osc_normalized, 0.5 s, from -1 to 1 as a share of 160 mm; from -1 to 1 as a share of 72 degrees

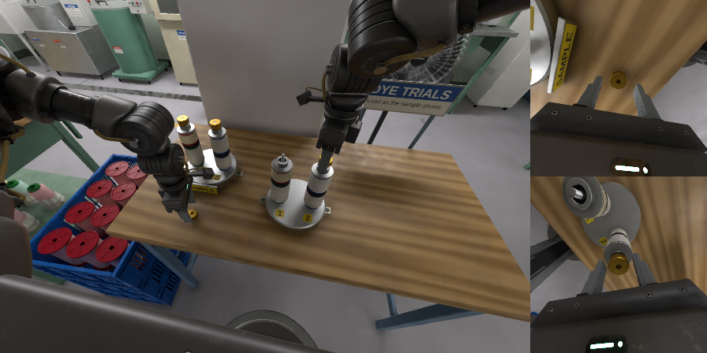R 499 -65 218, 0 0 -100, 96 -27 0, 47. L 399 296 44, 0 0 -100, -96 -26 0, 56. Base. Head 11 49. Camera 127 15 558, 65 12 -75, 19 -98 0

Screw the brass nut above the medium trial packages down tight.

[0.000, 0.001, 0.001, 0.000, 0.000, 0.778, 0.14, 0.000, 0.000, 0.000, 0.000, 0.000, 0.000, -0.02, 0.000, 0.000, 0.000, 0.000, 0.000]
